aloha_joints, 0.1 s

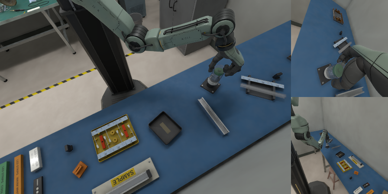R joints -61 35 80 0 -87 -10, 388 594 136, 1 -19 -98, 35 92 -17, 62, tips 19 16 149, 31 96 150, 8 96 150, -14 49 79. Torso joints 677. Camera 736 188 689, -48 2 -88, 22 97 -9
[-1.072, 0.603, 1.389, 0.005, -1.516, -0.170, 0.54, 0.019, 0.016, 0.149, 0.031, 0.096, 0.150, 0.008, 0.096, 0.150, -0.014, 0.049, 0.079, 0.677]

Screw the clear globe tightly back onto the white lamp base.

[-1.039, 0.621, 1.357, 0.136, -1.523, -0.412, 0.47, 0.019, 0.021, 0.149, 0.030, 0.091, 0.150, 0.008, 0.091, 0.150, -0.014, 0.049, 0.079, 0.677]
